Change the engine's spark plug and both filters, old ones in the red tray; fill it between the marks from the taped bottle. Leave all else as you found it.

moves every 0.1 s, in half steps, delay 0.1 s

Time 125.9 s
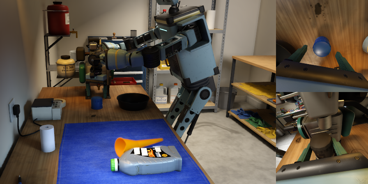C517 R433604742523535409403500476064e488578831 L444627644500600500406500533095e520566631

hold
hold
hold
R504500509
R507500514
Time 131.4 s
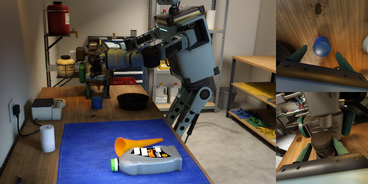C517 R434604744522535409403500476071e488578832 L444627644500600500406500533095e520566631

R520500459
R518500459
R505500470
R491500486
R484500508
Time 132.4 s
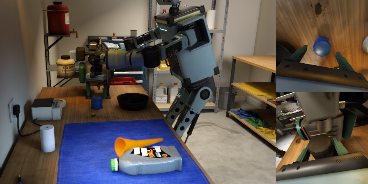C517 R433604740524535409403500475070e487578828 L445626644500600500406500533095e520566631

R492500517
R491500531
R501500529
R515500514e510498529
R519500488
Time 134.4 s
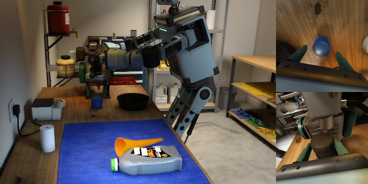C517 R434604741522535409403500477071e488578832 L444627644500600500406500533095e520566631

R505500470
R491500486
R484500508
R485500527
R486500540
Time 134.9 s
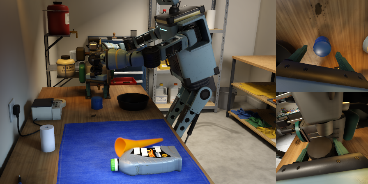C517 R434604737524535409403500475070e486578827 L445626644500600500406500533095e520566631

R488500540
R501500529
R516500512
R519500490
R517500471
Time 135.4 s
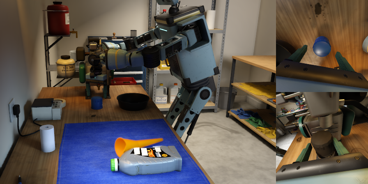C517 R433604744522535409403500476070e488578832 L444626644500600500406500533095e520566631

R522500460
R518500459
R505500468
R491500486
R483500510
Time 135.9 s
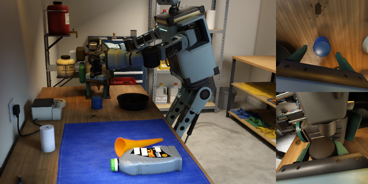C517 R435604736523535409403500475070e487579828 L445626644500600500406500533095e520566631

R485500529
R486500540
R489500538
R504500526
R518500510
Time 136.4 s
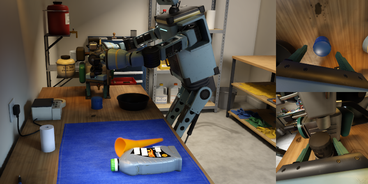C517 R432604744523535409403500475070e487578829 L445626644500600500406500533095e520566631

R519502488
R517502471
R517504461e496500489
R517504461
R502502474
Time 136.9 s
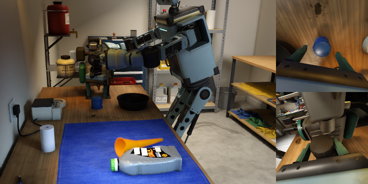C517 R435604738522534409403499476070e488578831 L444627644500600500406500533095e520566631

R488502489
R484500508
R485500527
R487500538
R489500538
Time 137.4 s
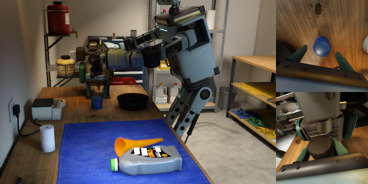C517 R433604740524535409403500475070e486578828 L445626644500600500406500533095e520566631

R504500528
R518500510
R519500488
R517502471
R517504461
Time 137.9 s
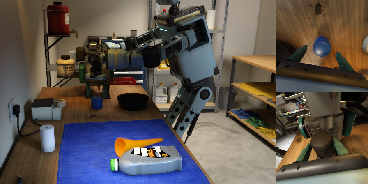C517 R434603743522534409403499476070e488578833 L444626644500600500406500533095e520566631

R516504461500498498500
R503504472
R488504489
R483500510
R485500529
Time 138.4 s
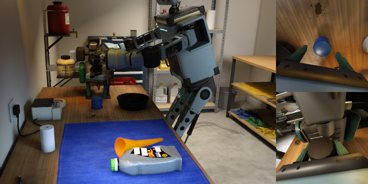C517 R434604736523534409403500475070e487578827 L445626644500600500406500533095e520566631

R487500538
R489500537
R500500516
R509500496
R510500492
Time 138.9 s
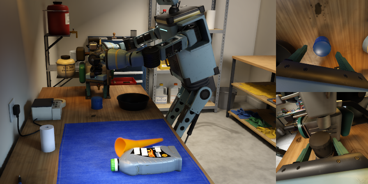C517 R433604743523534409403500475070e487578830 L445626644500600500406500533095e520566631

hold
hold
R500502500500500500480
hold
hold
hold
